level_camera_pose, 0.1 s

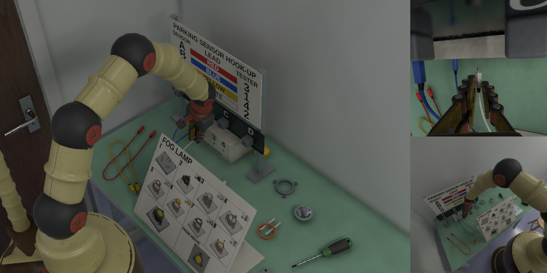R -91 1402 1465, -12 95 29, 63 30 -72, 11. Camera 1496, -3 69 72, 100 4 0
R477850616488595529563530428011

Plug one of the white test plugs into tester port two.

R475858620488595530563531429000
